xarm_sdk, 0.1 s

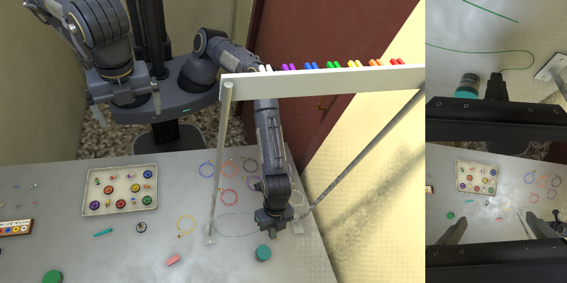R 469 -148 441, 0 0 -100, 0 100 0, 110. L 744 175 32, 36 0 -93, 1 100 0, 0. Base. Camera 890 -130 893, -53 24 -82, 35 94 5
right.set_servo_cartesian([469.2, -148.1, 440.8, -180.0, -0.1, 180.0])
right.set_gripper_position(850)
left.set_servo_cartesian([744.3, 175.3, 32.2, 179.8, 21.0, 179.2])
left.set_gripper_position(0)
base.move(0.0, 0.0, 0.0)

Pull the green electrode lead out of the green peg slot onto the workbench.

right.set_servo_cartesian([469.4, -147.9, 440.7, -180.0, -0.1, 180.0])
left.set_servo_cartesian([745.8, 175.2, 20.5, 179.9, 20.3, 179.7])
base.move(-0.1, 0.0, 0.0)
